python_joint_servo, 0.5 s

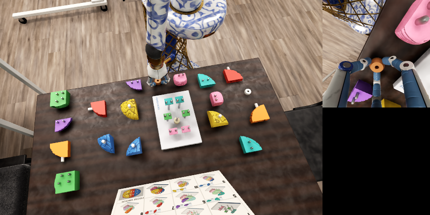R joints 43 47 -6 128 13 9 -44, 267 -249 767, -7 2 -100, 96 -27 -7, 31, tips 0 -21 147, 21 12 146, -20 14 147. Torso joints 572. Base. Camera 718 -415 1566, -36 14 -92, 43 90 -3
arm.servo_j([0.757, 0.821, -0.097, 2.228, 0.221, 0.154, -0.769])
arm.gripper.move(0.031)
arm.move_thumb(0.000, -0.021, 0.147)
arm.move_index(0.021, 0.012, 0.146)
arm.move_middle(-0.020, 0.014, 0.147)
torso.move(0.572)
base.move(0.000, 0.000, 0.000)

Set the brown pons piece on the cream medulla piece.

arm.servo_j([0.587, 0.671, -0.185, 2.145, 0.213, 0.401, -0.659])
arm.gripper.move(0.016)
arm.move_thumb(0.000, -0.007, 0.141)
arm.move_index(0.005, 0.003, 0.138)
arm.move_middle(-0.004, 0.000, 0.138)
